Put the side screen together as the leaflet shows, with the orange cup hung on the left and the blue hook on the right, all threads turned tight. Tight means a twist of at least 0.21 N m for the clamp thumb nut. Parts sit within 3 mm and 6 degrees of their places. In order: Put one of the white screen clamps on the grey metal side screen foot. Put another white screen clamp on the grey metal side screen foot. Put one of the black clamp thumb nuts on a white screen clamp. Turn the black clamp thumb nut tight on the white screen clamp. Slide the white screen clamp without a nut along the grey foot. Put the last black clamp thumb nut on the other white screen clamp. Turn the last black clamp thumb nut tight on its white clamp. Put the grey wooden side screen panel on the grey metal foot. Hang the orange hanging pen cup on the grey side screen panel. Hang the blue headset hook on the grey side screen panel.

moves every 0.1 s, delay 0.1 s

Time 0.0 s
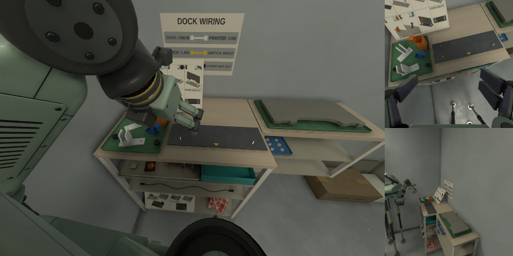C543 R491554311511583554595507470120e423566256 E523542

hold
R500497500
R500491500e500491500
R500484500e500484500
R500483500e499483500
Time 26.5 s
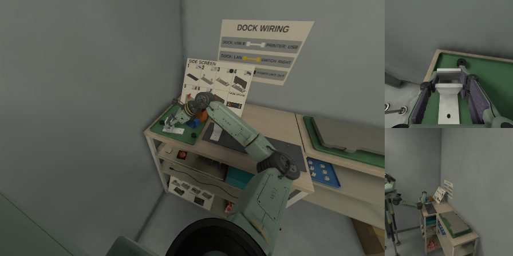C543 R473612379427566517522500597041e575601305 E523542

R507459498500502500500
R515455496500505500500
R532464492500511500500
R546480489500516500500
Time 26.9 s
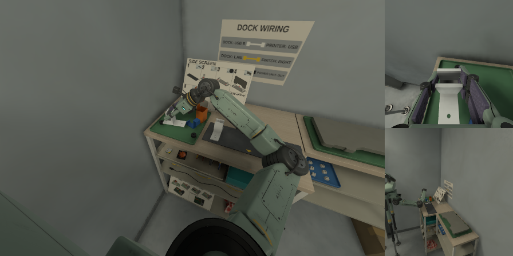C543 R480596377429567523530500595041e579592302 E523542

R555492487500519501500e532502456
R555496487500519500500e530505452
R556498487500519500500
R557497486500520500500
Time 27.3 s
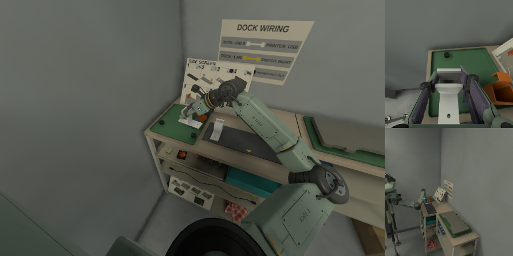C543 R503594372438566542556499583041e592593282 E523542

R557498486499520500500
R555498486499519500500
R555498487499519499500
R556498486500520499500
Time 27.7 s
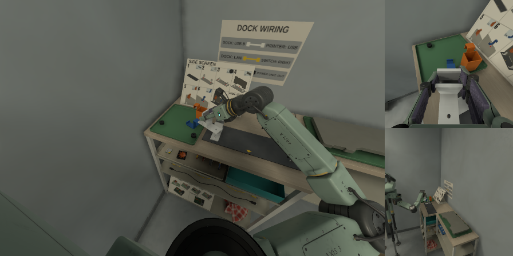C543 R527593366452566558577500563041e599593261 E523542

R556498486500520500500
R557499486500520500500
R556500487500520500500
R557500486500520500500
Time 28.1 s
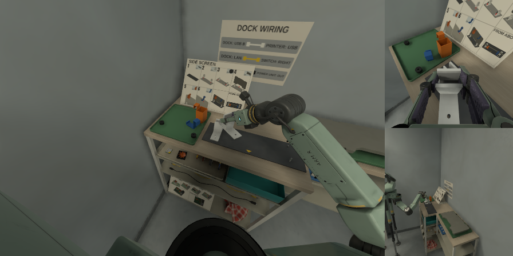C543 R550593360471566570592500539041e601593243 E523542

R558500486499520500500
R557501486499520499500
R557502485499520499500e497502472
R557502485500520500500e496503474
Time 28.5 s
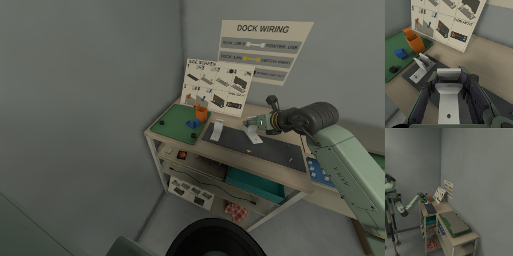C543 R575593354493566574599500510041e599593230 E523542

R556501486500520500500e496499478
R556501486500520500500
R557502485500520500500
R556503485500520500500
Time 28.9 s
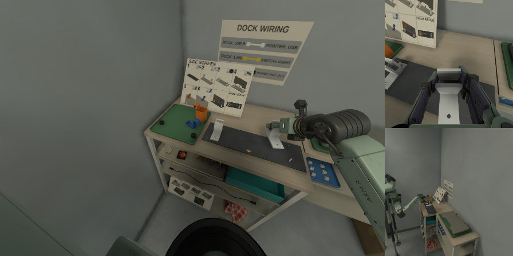C542 R598594348513566574598500482041e598593221 E523542

R550508486499518499500
R539513489499514499500
R527520493500510500500
R515524497500506500500
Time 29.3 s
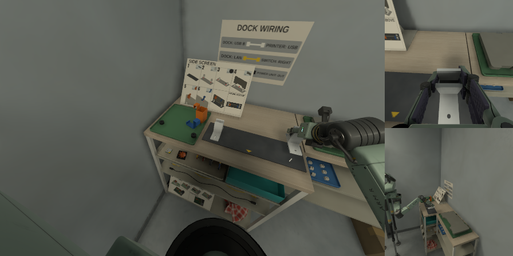C542 R616599343529566569592500462041e596595217 E523542

R506522498
R501517499
R500509500
R499503501500500500500
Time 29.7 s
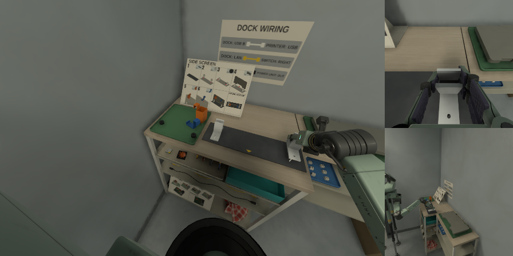C542 R618606342531566568591500459041e595599216 E523542

R499500500
hold
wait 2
R500500500
R500502500
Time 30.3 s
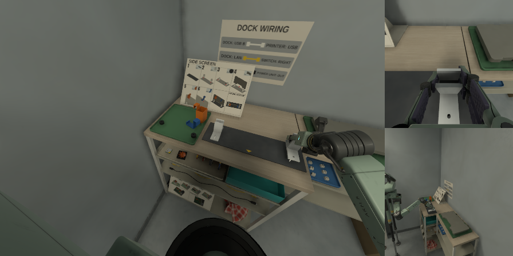C543 R617607342531566568591500459041e595599216 E523542

R499504500501500500500
R499505500
R500505500
R500505500
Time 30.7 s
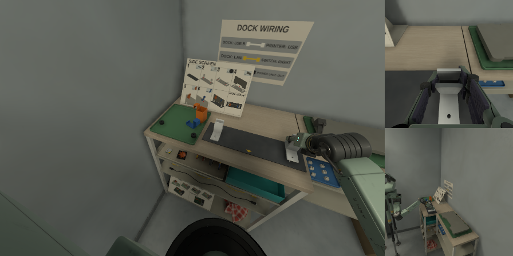C543 R617608342531566569591500459041e595601216 E523542

R500505500
R500505500
R500505500
R500505500
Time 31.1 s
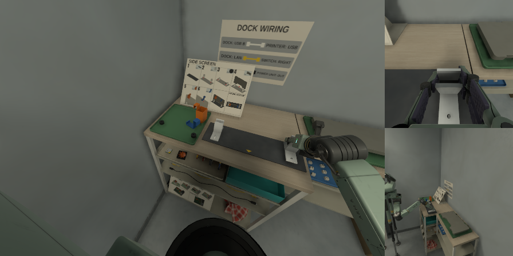C543 R617611342531566569591500459041e594602215 E523542

R500504500
R500505500
R500505500
R500505500
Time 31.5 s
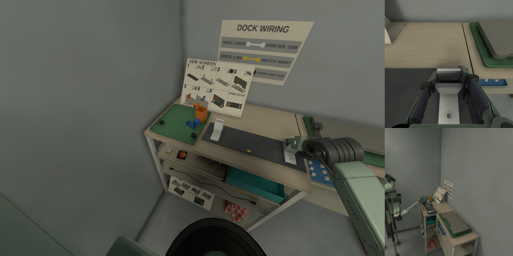C543 R617613342531566569591500459041e594604215 E523542

R500504500
hold
hold
R500500500
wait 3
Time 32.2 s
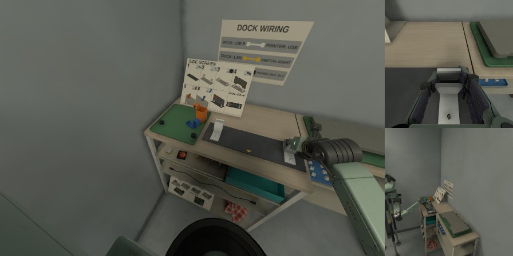C542 R617613343531566569591500459041e594604215 E523542

R500500500500500500515
hold
hold
hold
hold
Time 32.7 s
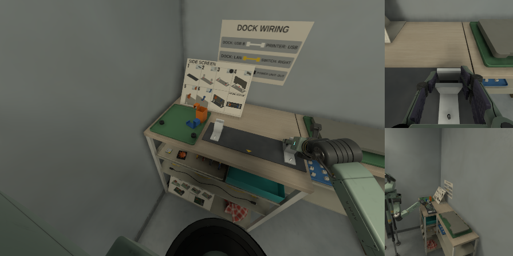C543 R617613343531566569591500459056e594604215 E523542

hold
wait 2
R498489495
R494478490499499500500
R484470489497494499500
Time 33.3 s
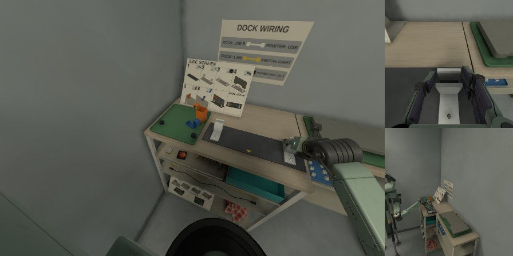C543 R616609340531566569591500460056e594602214 E523542

R474471492494487499480
R466483500490480498500
R460496507487475497500
R457504511486472497500
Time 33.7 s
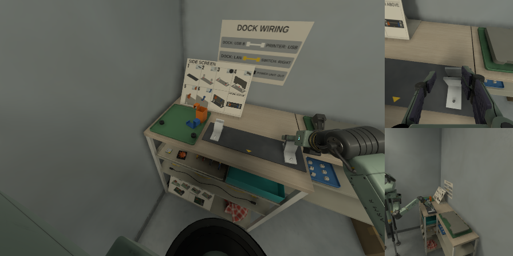C542 R606601339519572567598494479051e596591216 E523542

R457504512487472497500
R457504512487472497500
R458504511486472497500
R452507513486472498500
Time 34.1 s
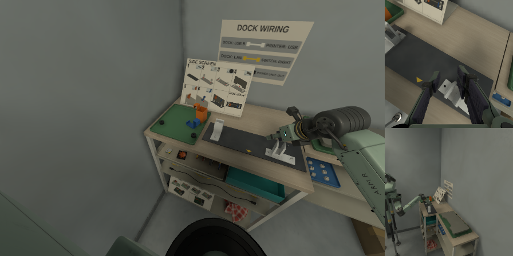C542 R588602344499584555597488521038e600583229 E523542

R453510513487473498500
R452506512488472497500
R451503512488473495500
R446503514488473494500
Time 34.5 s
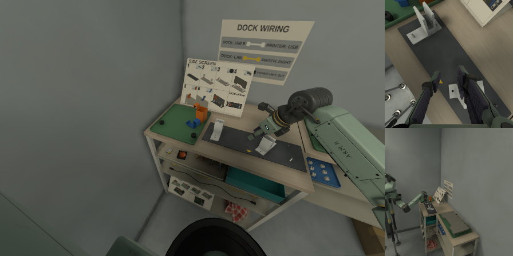C542 R568604349485593534580491559036e601576249 E523542

R445504514490475494500
R445504514491477494500
R447504513493479493500
R447504514494480493500e480490553
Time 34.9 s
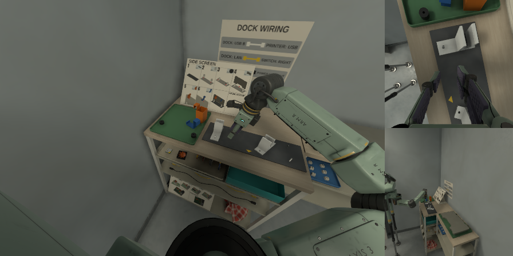C542 R543606355486598512550496586036e595569272 E523542

R446504514495481493500
R447503514496483494500
R448503514497484494500
R451503513498486494500
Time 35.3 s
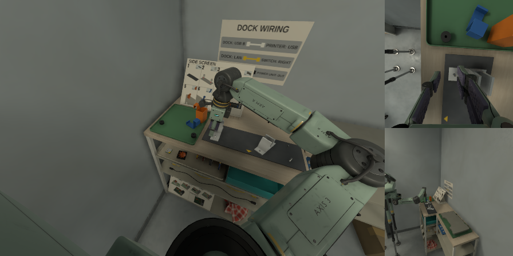C542 R523608361493600504529499596036e584564294 E523542

R458503511498488495500
R471502508499491496500
R483502505500494498500
R492501503
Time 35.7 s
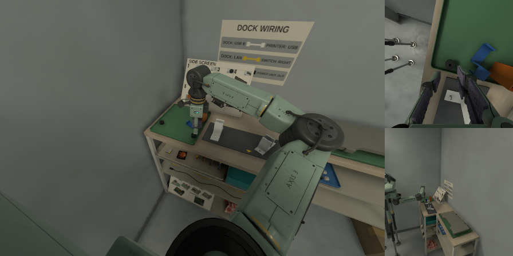C543 R507609365500600500513500599036e574562305 E523542

R497500501
R500500500500500500500
hold
R500500500
hold
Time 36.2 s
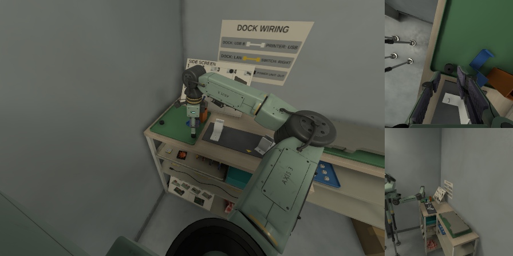C543 R506609365500600500512500599036e573562306 E523542

hold
R498510500
R496521501
R497526501
R498523501
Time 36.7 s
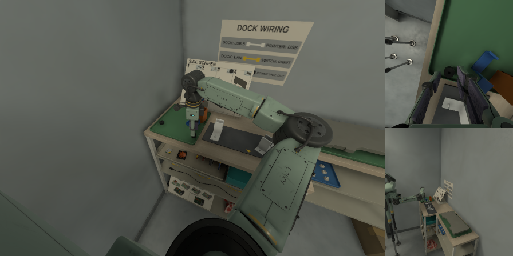C543 R505616366500600500512500599036e573565307 E523542

R500518500
R500512500
R500506500
hold
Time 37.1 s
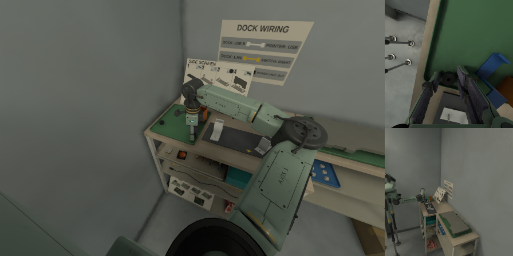C543 R505621366500600500512500599036e574568307 E523542

R500500500
R500500500500500500477
hold
hold
hold
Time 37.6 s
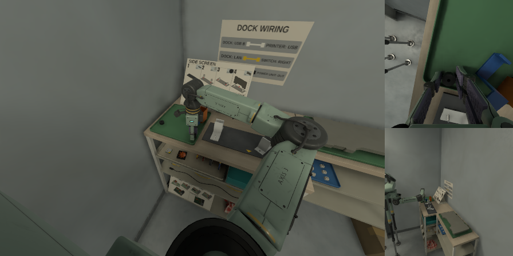C543 R505621366500600500512500599027e574568307 E523542

hold
hold
hold
hold
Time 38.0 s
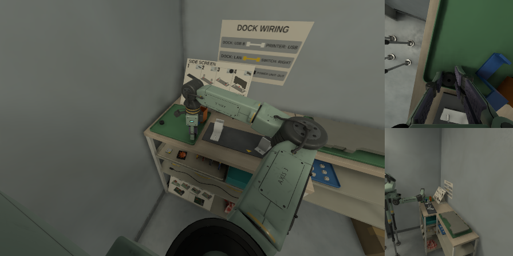C543 R505621366500600500512500599025e574568307 E523542

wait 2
R500487500
R503474500
R517469498500497500500
R533474496500494500500
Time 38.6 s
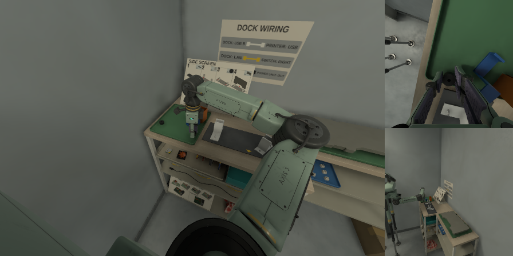C542 R506614366500600501511499599025e574564305 E523542

R547482495500492500500
R552491494500491500500
R545501494500492500500
R534508495499494499500
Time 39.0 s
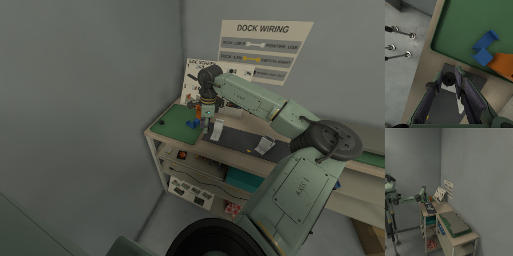C542 R525608363499600501499499600025e584564294 E523542

R520513498499496499500
R508513500
R501509500
hold
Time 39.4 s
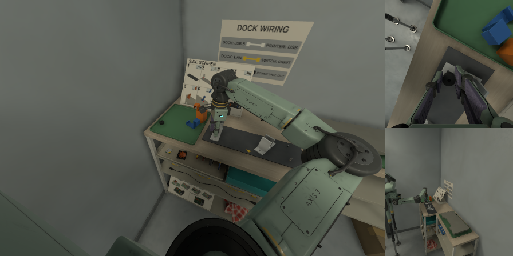C543 R532613362500600500494500600025e586567291 E523542

hold
hold
R500500500
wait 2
R500501500
R499503500
R499505499
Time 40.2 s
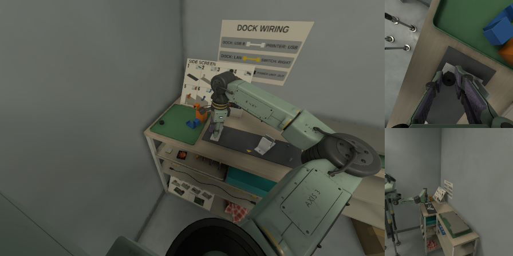C542 R532613362500600500495500600025e586567291 E523542

R499505499
R500505500e501508501
R500505500e501508501
R500505500e501502499
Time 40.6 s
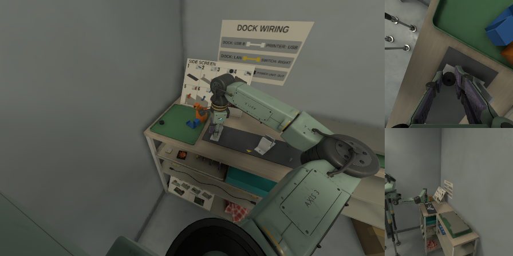C542 R532616362500600500495500600025e587570291 E523542

R500505500e501502499
R500505500e501502499
R500506500e501502499
R500504500e501502499
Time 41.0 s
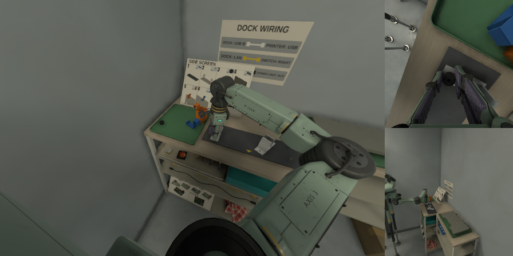C543 R532618362500600500495500600025e587570291 E523542

R500500500
hold
hold
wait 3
R500500500500500500510
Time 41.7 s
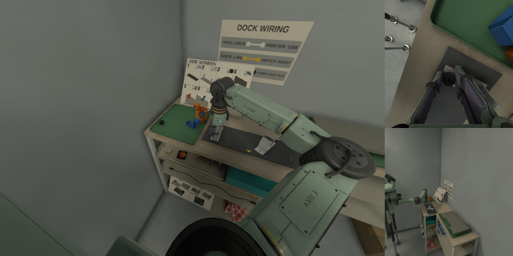C543 R532618362500600500495500600025e587570291 E523542

R500500500500500500507
hold
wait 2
R501500500
R503500501
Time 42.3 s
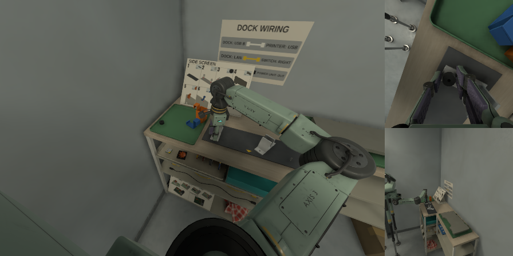C543 R532618362500600500495500600033e587570291 E523542

R504500501500487500500
R502500501500467500500
R501500500500454500500
R500500500500450500500
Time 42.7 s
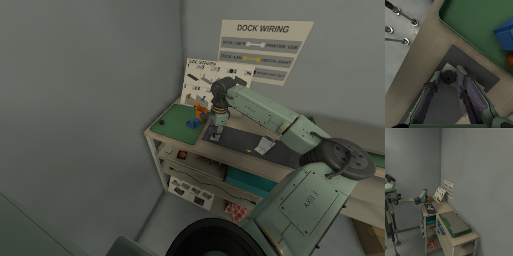C542 R533618362500600500464500593033e587572291 E523542

R500500500500449500500e500500500
R500500500500447500500e500492498
R500500500500448500500
R500500500500448500500
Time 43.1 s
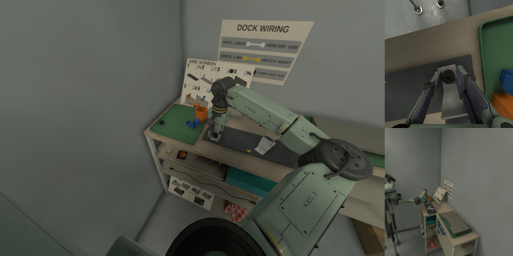C543 R533618362500600500411500545033e587571291 E523542

R500500500500461500500
R500500500500481500500
hold
R500500500500500500488
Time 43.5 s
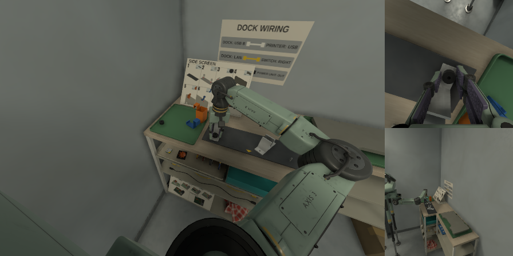C542 R533618362500600500400500501033e587572291 E523542

hold
hold
hold
hold
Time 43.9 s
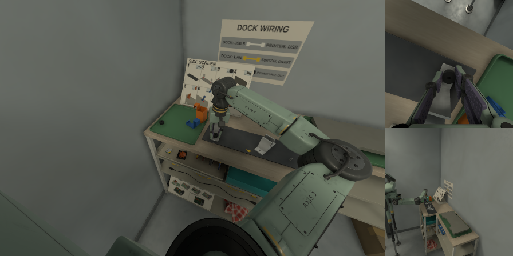C543 R533618362500600500400500502026e587572291 E523542

hold
R500501500500501500492
R500501500500515500500
R500501500500537500500
R499501500500552500500
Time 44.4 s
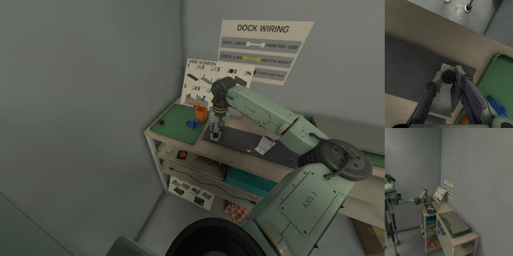C542 R533618362500600500404500526026e587571291 E523542

R499501500500556500504
R499500500500558500500
R499500500500558500500
R499500500500557500500
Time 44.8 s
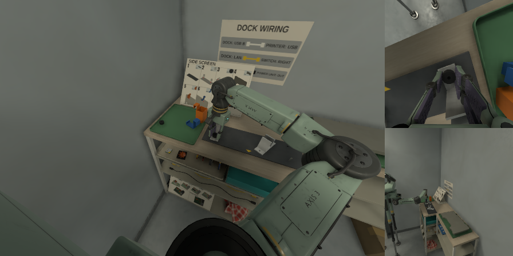C542 R533618362500600500446500584026e587567290 E523542

R499500500500557500500
R499500500500557500500
R499500501500557500500
R500500501500557500500
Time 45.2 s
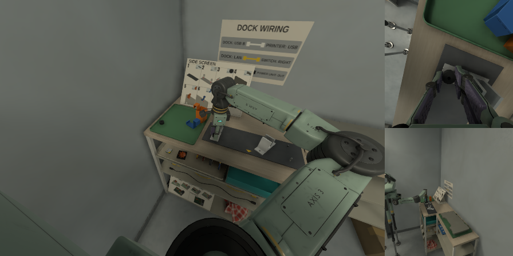C542 R533618362501600500535500593025e586562289 E523542

R500500501500557500500
R500500500500558500500
R500500500500558500500
R500500500500557500500
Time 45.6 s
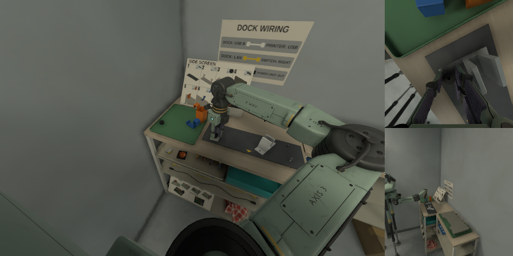C542 R533618362500600500589500546025e585556288 E523542

R500500500500558500500e497489498
R500500500500558500500e500501501
R500500500500558500500
R500500500500558500500e500500500
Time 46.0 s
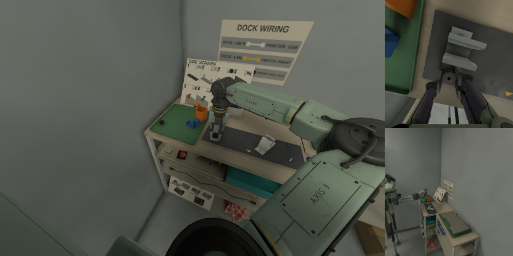C543 R533618362500600500594500465025e584554288 E523542

R499500500500558500500e501504501
R499500500500557500500
R499500500500557500500e499498500
R499500500500558500500e500502501
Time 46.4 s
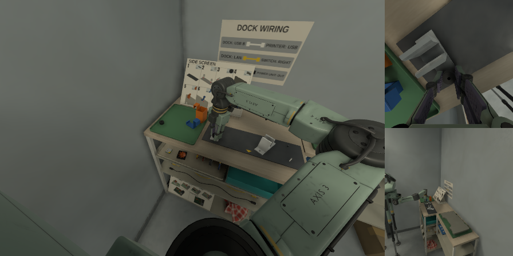C542 R533618362500600500537500407025e584554288 E523542

R499500500500557500500
R499500500500529500500
R499500500500484500510
R499500500500453500508
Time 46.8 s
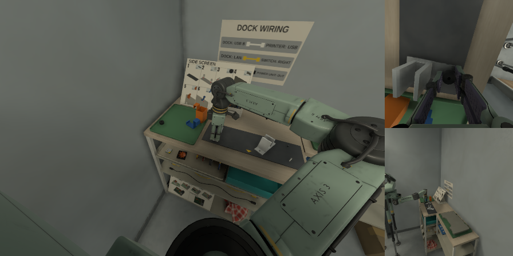C542 R533618362500600500483500401025e584554288 E523542

R500500500500443500500
R500500500500443500500e504518504
R500500501500443500500
R500500500500443500500
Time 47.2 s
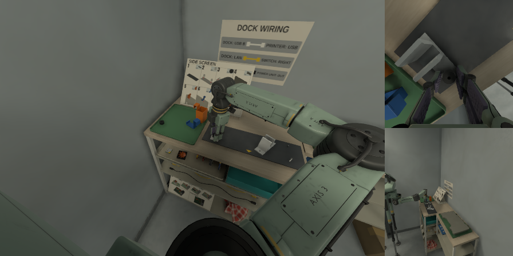C542 R533618362500600500560500420033e586561289 E523542

R500500500500443500500
R500500500500443500500
R500500500500442500500
R500500500500442500500
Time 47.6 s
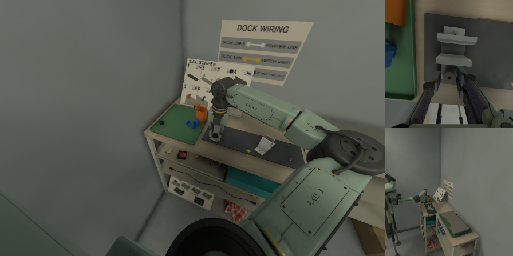C543 R533618362500600500600500490033e587565290 E523542

R500500500500444500500
R500500500500443500500
R501500500500443500500
R500501500500444500500e501513502
